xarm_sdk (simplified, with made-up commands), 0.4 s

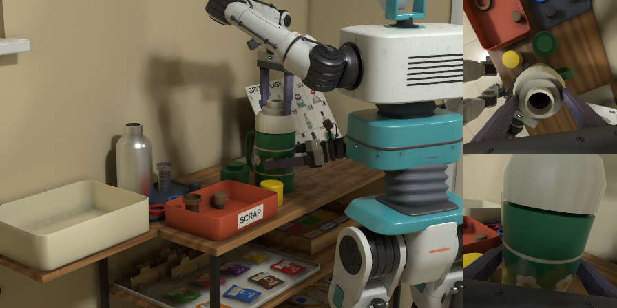R 470 174 94, 44 88 -18, 89 -45 0, 123. L 461 156 254, 0 0 -100, 97 23 0, 92. Base. Camera -1477 1136 725, 88 -38 -27, -40 -92 0
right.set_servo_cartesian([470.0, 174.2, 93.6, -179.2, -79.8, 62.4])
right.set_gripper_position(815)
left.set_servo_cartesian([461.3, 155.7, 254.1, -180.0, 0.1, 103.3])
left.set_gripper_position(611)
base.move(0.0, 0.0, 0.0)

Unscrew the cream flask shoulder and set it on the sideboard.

right.set_servo_cartesian([470.0, 173.9, 93.8, -179.1, -79.8, 62.3])
right.set_gripper_position(747)
left.set_servo_cartesian([460.8, 155.8, 254.3, -179.9, 0.1, 101.3])
left.set_gripper_position(617)
base.move(0.0, 0.1, 0.0)
